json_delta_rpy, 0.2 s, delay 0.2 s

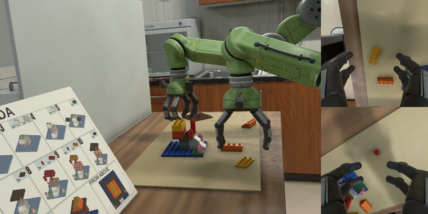R 587 -126 70, -1 0 -100, -38 -93 0, 51, tips 18 -34 133, 18 33 134, -18 33 133, -18 -33 133. L 344 122 73, 0 0 -100, 100 3 0, 99, tips 19 58 147, 18 -58 147, -18 -57 147, -18 58 147. Base. Camera 234 1015 366, 35 -92 -20, -94 -34 -8

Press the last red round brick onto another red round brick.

{"right": {"position": {"x": 0.4, "y": -1.1, "z": -9.3}}}
